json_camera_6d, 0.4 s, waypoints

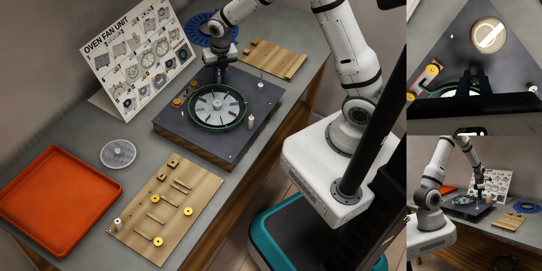R 55 -209 1516, 0 62 79, 96 -22 17, 16. Base. Camera 1170, 0 -61 -79
{"arm": {"position": [0.055, -0.209, 1.516], "rotation": [-0.281, -0.756, 0.591, 0.960, -0.221, 0.174], "gripper": 0.016}, "base": [0.000, 0.000, 0.000]}

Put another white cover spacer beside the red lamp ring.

{"arm": {"position": [0.054, -0.209, 1.517], "rotation": [-0.281, -0.756, 0.591, 0.960, -0.221, 0.173], "gripper": 0.028}, "base": [0.000, 0.000, 0.001]}
